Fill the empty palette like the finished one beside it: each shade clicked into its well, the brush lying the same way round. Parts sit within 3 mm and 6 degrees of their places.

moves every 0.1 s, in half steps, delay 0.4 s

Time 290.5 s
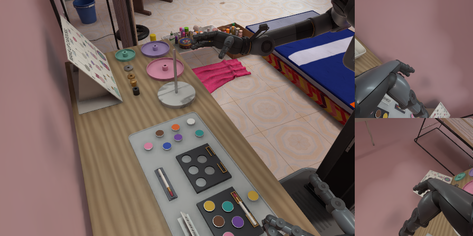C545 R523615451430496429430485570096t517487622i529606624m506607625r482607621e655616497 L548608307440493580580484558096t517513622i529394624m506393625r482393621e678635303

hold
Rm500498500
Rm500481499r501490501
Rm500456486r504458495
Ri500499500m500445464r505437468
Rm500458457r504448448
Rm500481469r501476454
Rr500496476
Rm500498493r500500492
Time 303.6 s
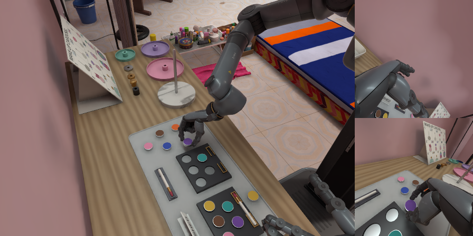C545 R508677396478591465423506564017t517523624i525567625m506544567r487541560e565608478 L548608307440493580580484558096t517513622i529394624m506393625r482393621e678635303

R536506446500486500500i499493498e477492467
R525512463499490498500i499492498r500501499e486496476
R515512478499494498500
R509510491500496500500t502509498
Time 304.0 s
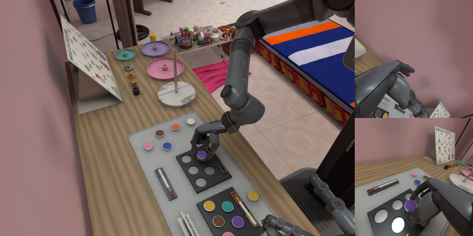C545 R518676381482591463416505554017t516523624i525567625m506544564r487542558e562610471 L548608307440493580580484558096t517513622i529394624m506393625r482393621e678635303

R503506498
hold
Ri499491498
hold
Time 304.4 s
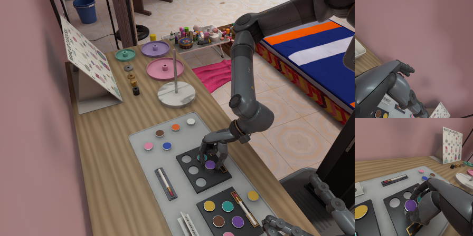C545 R523678375484591462413506550017t516523624i525567625m506545564r486543557e560610467 L548608307440493580580484558096t517513622i529394624m506393625r482393621e678635303

hold
R499510503t502510498
R499518503i499490497e495494496
R498520501e492490493
R498514501t501508499i499492498e492492493
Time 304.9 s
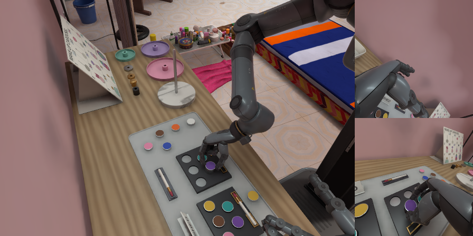C545 R522679375484591462413506549017t517523623i525567625m506545564r486543557e560610467 L548608307440493580580484558096t517513622i529394624m506393625r482393621e678635303

R500510500t501503500i500498500
R500506500t500499500i500501500
Rt500499500i500502500
R500502500t500498500i500502500
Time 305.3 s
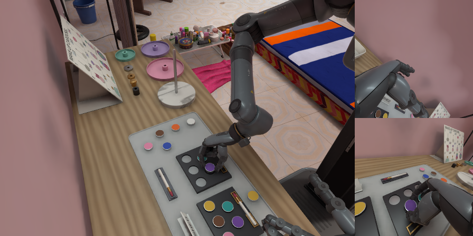C545 R522682375484591462413506549017t516523623i525567625m506545564r486543557e559609465 L548608307440493580580484558096t517513622i529394624m506393625r482393621e678635303

R500490500498500497500t500497500i500502500
R503478498497500490500t500494500i500505500m500500502r500499502
R515474494495500487500t500496500m500499505r500499505
R528480489494500485500t500498500i500503500m500498507r500498506
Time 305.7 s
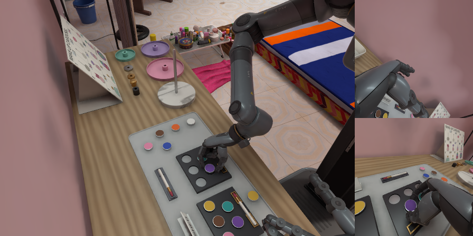C545 R522683376485591462413506549020t517522624i526570625m506545564r486543557e559609465 L548608307440493580580484558096t517513622i529394624m506393625r482393621e678635303

R530494488496500489500m500499507r500498506
R524506489m500500506r500499505
R513520495
R503530498r500500502
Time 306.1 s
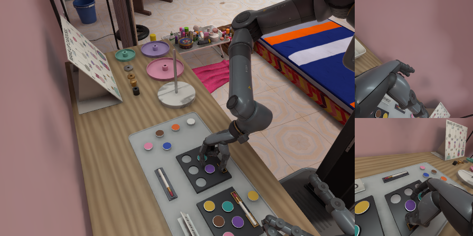C545 R526678374492591459414515549025t516518624i526575625m506544568r487541561e558607467 L548608307440493580580484558096t517513622i529394624m506393625r482393621e678635303

R502534499m500500501
R504544500r500500501
R504544500i500503501
hold
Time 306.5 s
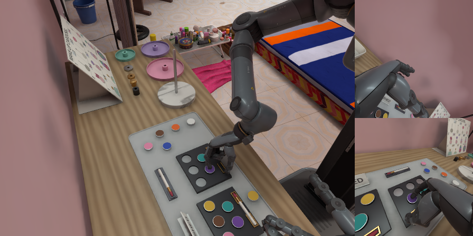C545 R528680373493591458414516549024t516518624i526573624m506544574r487540566e559608466 L548608307440493580580484558096t517513622i529394624m506393625r482393621e678635303

Ri500506502
R508542498i500507503 L494504497
R508536498i501508503
R510510497i501509503
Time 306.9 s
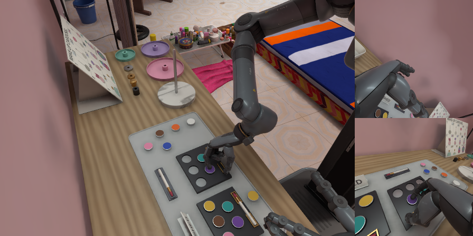C545 R528681373490590458414514550023t516518624i526570623m506544575r487540567e559609466 L549608307440493580580485558096t517513622i529394624m506393625r482393621e678635303

R509484495t500498500i501512503
R516472487502508495500i501510501 L492502498
R532464471502516499500i500504500
R554474454502522503500i500497499e484506431
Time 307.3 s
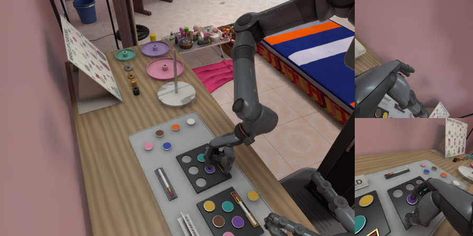C545 R529681373491590458414514549025t516518624i526574625m506544575r487540567e559609465 L549608307440493580580485558096t517513622i529394624m506393625r482393621e679635303

R568484441504524507500i499494499e475492402 L503498501
R571494438504524507500e475484386
R566500438506524506500e487486382 L499502498
R561502445505522504500e499486386
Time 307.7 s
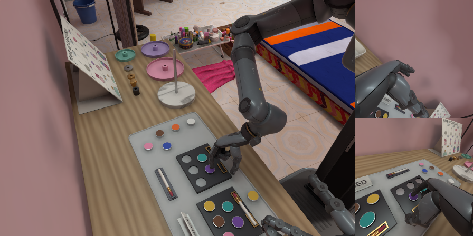C545 R536675367488591461420515558030t516516624i527582626m506544575r487540567e557609458 L548608307440493580580484558096t517513622i529394624m506393625r482393621e678635303

R552504457503518505500e507488405
R536508471502514503500e509492431
R519510485503510501500e508496457
R508508493501506502500e504494475
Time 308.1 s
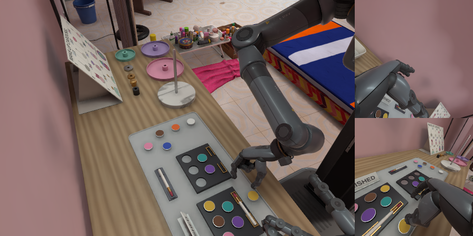C545 R549675355477592467430508571029t516516624i526577625m506544575r487540567e554606433 L548608306440493580580484558096t517513622i529394624m506393625r482393621e678635303

R501506497e499492487
R500504500500500500500 L500500500
hold
hold
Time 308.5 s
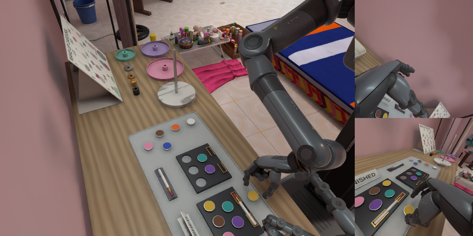C545 R555676351472591471437505577029t516516624i526577625m506544575r487540567e556605423 L548608307440493580580484558096t517513622i529394624m506393625r482393621e678635303

hold
R498518501502500499500e501496493
R498534501501500497500e502492483
R500536500e501490481
R500530500t501502500i500497500e501490481
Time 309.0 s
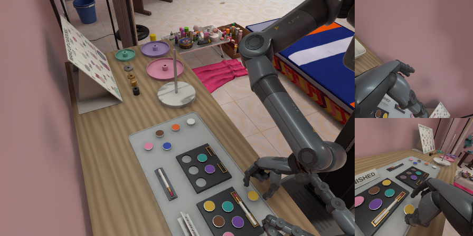C545 R555677351472591471437505577029t516516624i526577625m506544575r487540567e555604422 L548608307440493580580484558096t517513622i529394624m506393625r482393621e678635303

R500520500t500508500i499491500e502490483
R501512502t500511500i499489500e500490488
Rt500502500i500497500
R500502500t501506499i500494498m500500498r500500498
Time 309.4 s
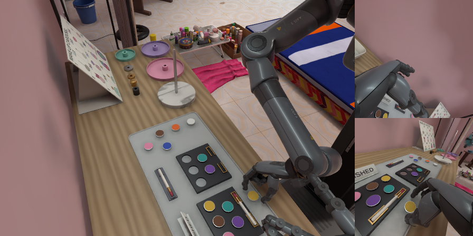C545 R554684351473592471437506577027t517516624i526576625m506544575r487540567e556602418 L548608307440493580580484558096t517513622i529394623m506393625r482393621e678635303

Rt501509498i499491497m500500497r500500497
R500498500t501510498i499490497
R497488504t501510498m500500497r500500497e495484498
R490478508m500500497r500500497
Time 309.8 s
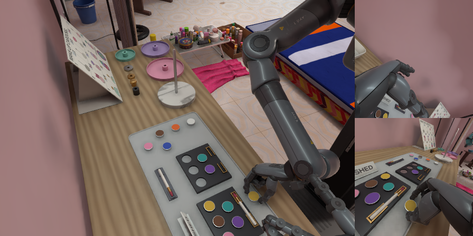C545 R555685351473592471437506577018t517522624i526569625m506544574r487540566e556601417 L548608307440493580580484558096t517513622i529394624m506393625r482393621e678635303

R470472521500496500500m500500497
R451470536502492499500m500500497r500500497
R431474550502490499500
R422480557500488500500m500500497r500500497
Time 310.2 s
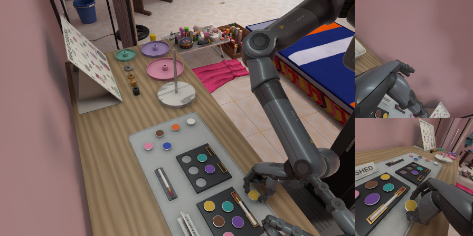C545 R554683352473592471437506577016t516524623i525568624m506544570r487540562e555598417 L548608307440493580580484558096t517513622i529394624m506393625r482393621e678635303

R418484562500488500500
R419488561500488500500m500500497r500501498
R418494562500488500500
R417494560500488500500
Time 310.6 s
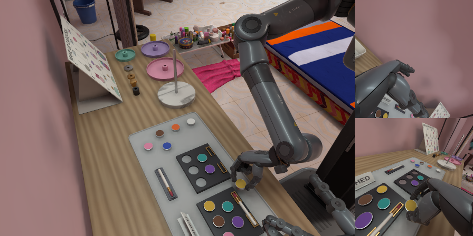C545 R540678361475592470431506573016t516524623i525568624m506544567r487540559e548589429 L548608307440493580580484558096t517513622i529394624m506393625r482393621e678635303

R418496562500488500500m500501499r500501499
R418498562500488500500
R427502554500488500500
R440506545501490502500
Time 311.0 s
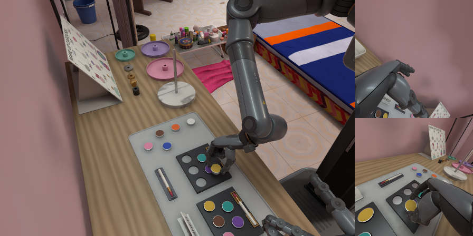C545 R520676375479592467424506565016t516524623i525568624m506544564r487541557e546582445 L548608307440493580580484558096t517513622i529394624m506393625r482393621e678635303

R458510532501492502500
R473510522500494500500
R487508510
R495506503
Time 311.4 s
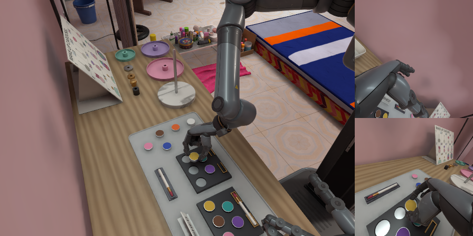C545 R507676385481592465420506559016t516524623i525568624m506545564r487542557e547578456 L548608307440493580580484558096t517513622i529394624m506393625r482393621e678635303

R500504500
hold
hold
R503508498
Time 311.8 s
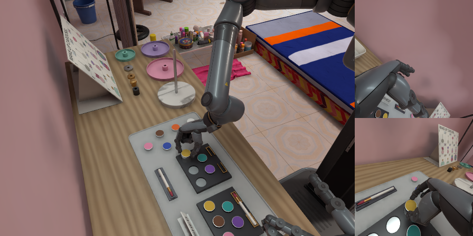C545 R503678388482592465418506557016t516524623i525568624m506545564r487542557e547578457 L548608307440493580580484558096t517513622i529394624m506393625r482393621e678635303

R505518497
R503520498
R502516499t502507499i500493499
R500510500t501502500i500498500
R500506500t500499500i500501500
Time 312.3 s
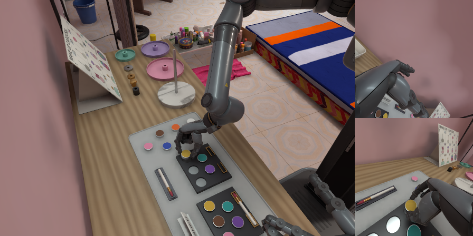C545 R503680388482592465418506557016t516524623i525568624m506545564r487542557e547580457 L548608307440493580580484558096t517513622i529394624m506393625r482393621e678635303

Rt500499500
Rt500498500i500502500
R502488499498500497500t500497500i500502500
R503476498495500491500t499496500i500503500
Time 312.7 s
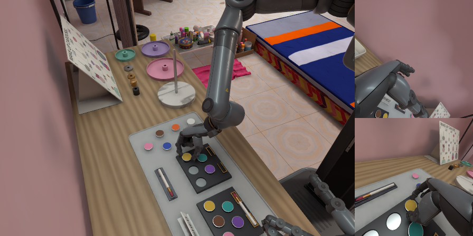C545 R503683388482592465418506557018t516523623i525569625m506545564r487542557e547581456 L548608307440493580580484558096t517513622i529394624m506393625r482393621e678635303

R512474493493500488500t500497500m500500501r500500501
R525482488494502485500i500502500m500499505r500499505
R529494486496500489500m500498507r500498506
R523506487497500495500i500501500m500499507r500498506
